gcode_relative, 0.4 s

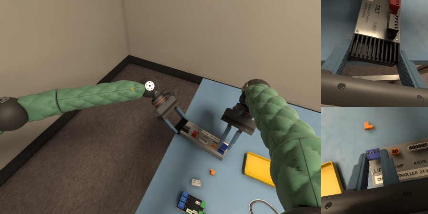R 730 -663 71, -60 24 -76, 38 93 0, 20. L 807 -484 19, -31 -76 -57, -93 37 0, 70. Camera 344 -508 637, 65 16 -74, 26 -97 2

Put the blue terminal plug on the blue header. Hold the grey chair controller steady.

T1 G91 G1 X0.3 Y0.7 Z-5.3 A0.0 B0.0 C0.0 S0.0
T2 G91 G1 X0.1 Y0.2 Z0.0 A0.0 B0.0 C0.0 S59.7
